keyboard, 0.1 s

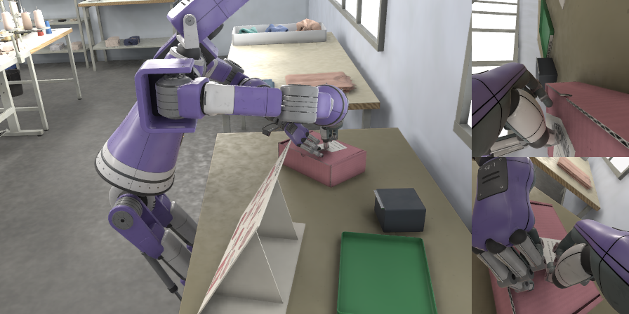R 269 680 1470, 1 100 3, 14 -3 99, 0, tips 17 54 115, 21 42 64, 6 40 64, -10 38 59. L 242 690 1474, 79 61 -3, -3 9 100, 23, tips 11 -21 124, 15 -74 125, 7 -44 74, -10 -40 66. Base. Camera 1579, -2 43 90, 100 5 0

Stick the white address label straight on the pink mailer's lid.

R> thumb 0 2 -1 L> x3
